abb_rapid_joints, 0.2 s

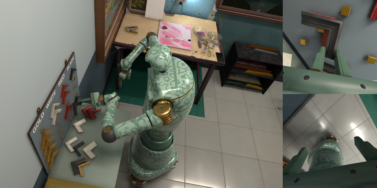R joints 29 83 -59 126 79 -74 103, 300 -377 -8, 0 1 -100, -56 -83 0, 110. L joints 80 22 -96 114 34 -120 -1, 570 61 204, 96 8 -26, 23 -73 64, 22. Torso joints 279. Base. Camera 322 1000 1389, -9 -67 -74, -99 0 12
T_ROB_R: MoveAbsJ [28.6,83.3,-59.1,126.1,79.3,-74.0,102.9], vmax, fine, tool0;
T_ROB_R: g_MoveTo 110.0;
T_ROB_L: MoveAbsJ [79.9,22.1,-96.1,114.1,33.8,-119.8,-1.1], vmax, fine, tool0;
T_ROB_L: g_MoveTo 22.1;
Set_torso [279.1];
Set_base [0.0,0.0,0.0];

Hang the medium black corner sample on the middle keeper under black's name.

T_ROB_R: MoveAbsJ [28.6,83.4,-59.1,126.2,79.3,-74.0,102.9], vmax, fine, tool0;
T_ROB_L: MoveAbsJ [78.5,13.0,-96.6,107.3,26.1,-123.9,1.7], vmax, fine, tool0;
T_ROB_L: g_MoveTo 0.1;
